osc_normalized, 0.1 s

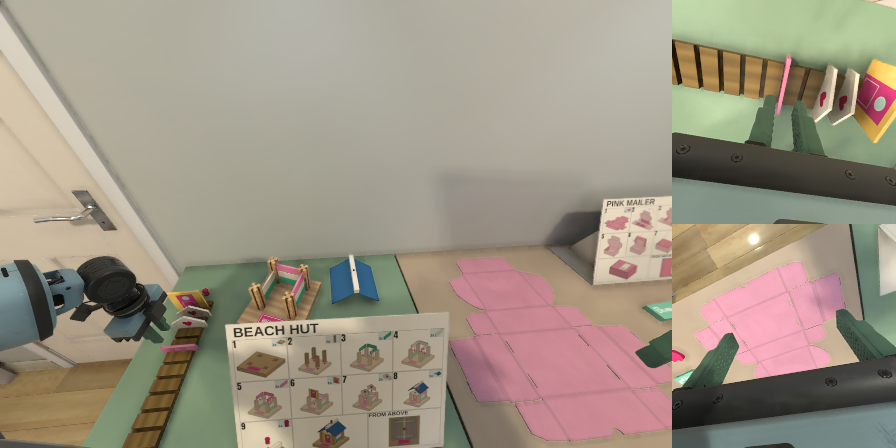R 323 -468 333, 1 -1 -100, 1 100 -1, 110. L 389 463 109, 0 -1 -100, 99 14 0, 20. Base. Head 5 38. Camera 157 8 661, 79 7 -61, 9 -100 0

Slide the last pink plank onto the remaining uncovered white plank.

[0.000, 0.000, 0.000, 0.000, 0.000, 0.000, -1.00, -0.002, 0.002, -0.074, -0.003, -0.001, 0.011, 0.64, 0.000, 0.000, 0.000, 0.000, 0.000]
